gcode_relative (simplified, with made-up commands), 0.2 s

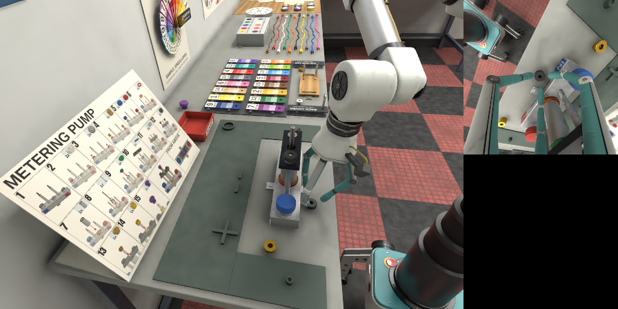R 402 137 37, 13 2 -99, 98 16 14, 37, tips 0 -24 199, 21 13 200, -21 12 199. Base. Camera 398 582 550, 31 -68 -66, -93 -36 -7

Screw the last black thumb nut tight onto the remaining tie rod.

G91 G1 X0.2 Y1.9 Z-17.7 A0.2 B-0.4 C0.0 S36.5
